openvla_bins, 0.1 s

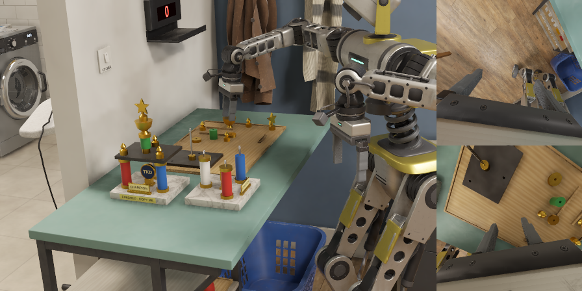R 36 -104 2227, -6 95 30, -35 -30 89, 50. L 302 49 1490, 5 94 34, -26 -31 91, 110. Base. Camera 793, -5 -94 -34

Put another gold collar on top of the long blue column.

129 126 147 129 129 125 116 128 128 128 128 128 128 255 128 128 128
